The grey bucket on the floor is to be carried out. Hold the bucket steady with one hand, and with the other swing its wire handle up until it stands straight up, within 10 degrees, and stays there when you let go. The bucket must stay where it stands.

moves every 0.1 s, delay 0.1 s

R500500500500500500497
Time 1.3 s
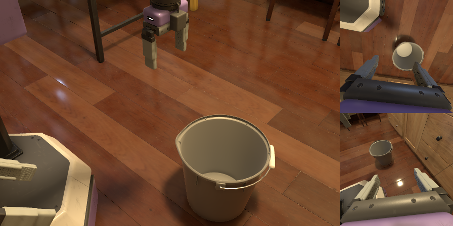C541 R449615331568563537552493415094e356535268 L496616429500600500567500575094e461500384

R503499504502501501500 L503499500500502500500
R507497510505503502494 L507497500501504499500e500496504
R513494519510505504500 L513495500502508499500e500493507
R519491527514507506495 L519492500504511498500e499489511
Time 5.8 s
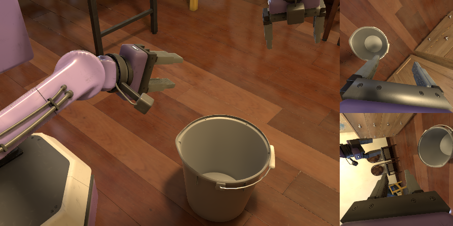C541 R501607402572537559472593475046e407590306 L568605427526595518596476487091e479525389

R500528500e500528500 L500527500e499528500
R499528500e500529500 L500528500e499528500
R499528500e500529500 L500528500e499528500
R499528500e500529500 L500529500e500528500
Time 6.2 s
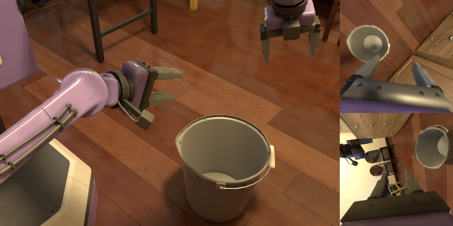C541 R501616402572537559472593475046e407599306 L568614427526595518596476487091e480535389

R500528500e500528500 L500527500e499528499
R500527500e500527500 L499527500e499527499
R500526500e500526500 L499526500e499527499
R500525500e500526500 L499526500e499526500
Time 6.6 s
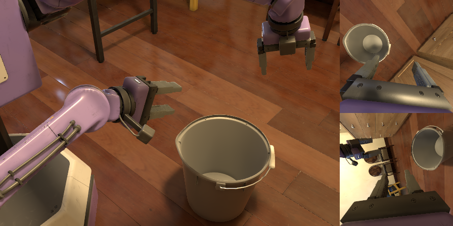C541 R501626402572537559472593475046e407610306 L568624427526595518596476487091e479546389

R500526500e500526500 L500526500e500526500
R500526500e500526500 L500526500e500526500
R500527500e500526500 L500526500e500526500
R500527500e500527500 L500526500e500527500
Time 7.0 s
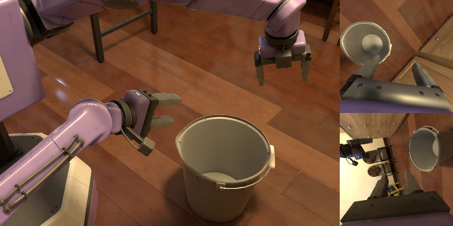C541 R501634402572537559472593475046e407616306 L568632427526595518596476487091e479552389

R500527500e500527500 L500527500e500527500
R500527500e500527500 L500527500e500527500
R500526500e500527500 L500527500e500527500
R500526500e500527500 L500526500e500527500
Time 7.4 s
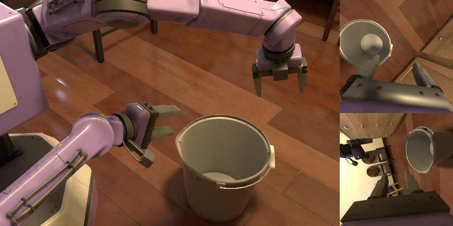C541 R501642402572537559472593475046e407625306 L568640427526595518596476487091e480561389

R500526500e500527500 L500526500e499527500
R500526500e500527499 L500526500e499527500
R500528500e500528500 L500528500e499528500
R500528500e500528499 L500528500e499528500
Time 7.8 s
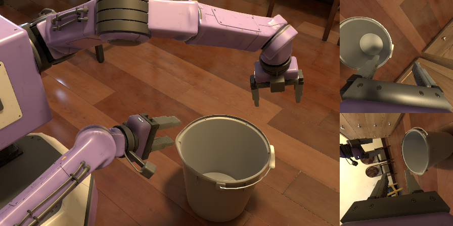C541 R501652402572537559472593475046e407636306 L568650427526595518596476487091e479571389

R500529500e500529500 L500529500e500529500
R500529500e500529500 L500529500e500529500
R499529500e500529500 L500529500e500529500
R500529500e500529500 L500528500e500528500
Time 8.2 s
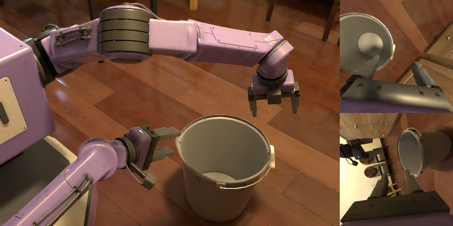C541 R501660402572537559472593475046e407642306 L568658427526595518596476487091e479578389

R500528500e500528500 L500528500e500528500
R500527499e500527500 L500527500e499527500
R500527500e500528500 L500528500e500528500
R500528500e500528500 L500528500e499528500
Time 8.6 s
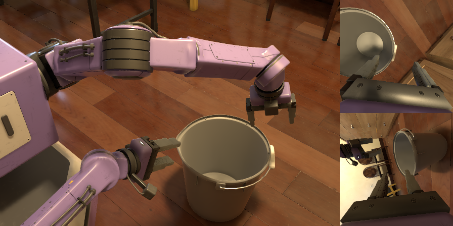C541 R501669402572537559472593475046e407652306 L568667427526595518596476487091e480587389

R500528500e500528500 L500527500e499528500
R500528500e500528500 L500527500e499528500
R500528500e500528500 L500527500e499528499
R500527500e500528500 L500527500e499528499
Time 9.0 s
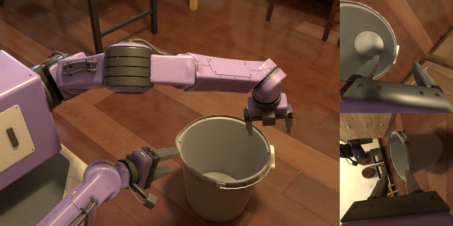C541 R501678402572537559472593475046e407660306 L568676427526595518596476487091e480596389

R500526500e500527500 L500527500e499527500
R499524500e501525499 L500524500e499526500
R499520500e501523499 L500521500e498524500
R500516500e501519499 L500516500e498519500
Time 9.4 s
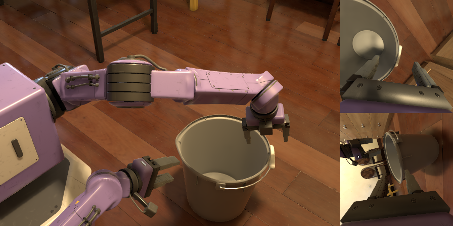C541 R501686402572537559472593475046e407669306 L568684427526595518596476487091e479605389

R500512500e501514500 L500512500e499514500
R500508500 L500507500e499508500
R500504500
hold
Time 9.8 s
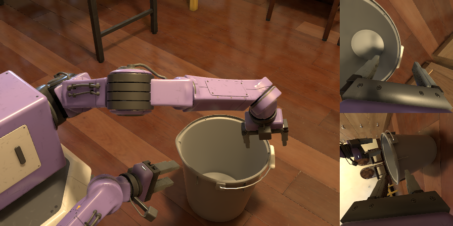C541 R501690402572537559472593475046e408674305 L568688427526595518596476487091e479610389

hold
R503503502 L501506500501500504500e506511498
R507505505 L503512500503501508500e513524496
R511508509500501500500 L505520499507502514500e520538496
R514509511 L505525498509502517500e523545499
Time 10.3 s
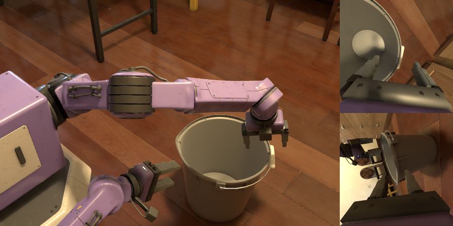C541 R502691402572537559472593475046e408675306 L569689427523596519597479487091e480613389

R515510512500502500500 L503527499509502519500e525548504
R516510512 L500527502508501520500e525547511
R516510513 L497525506507501521500e526544518
R516510512500501500500 L495524508505500521500e526541525
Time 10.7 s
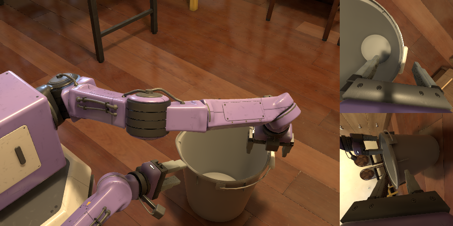C541 R506694406573537558472593476046e410676312 L570697427504596527599500484091e488628389

R516510512500501500500 L493522509504500521500e524538529
R515509511 L492520509503500520500e522537532
R513507510500501500500 L492515509503500517500e518534529
R510505508 L492511507502500514500e512527525
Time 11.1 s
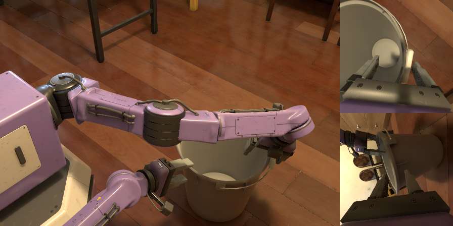C541 R512697410573538557471593476046e413676320 L568705430479592533595527484091e498643400

L494507504e507517515
hold
hold
R500500500500500500495
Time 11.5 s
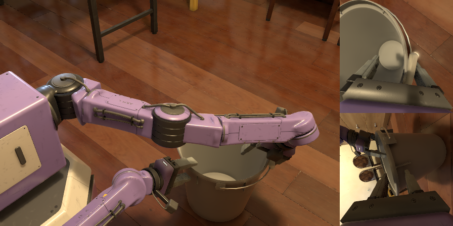C541 R514698412573538557471593476046e414676322 L566707431471589534592536485091e499647404

R500500500
hold
hold
R500500500500500500495
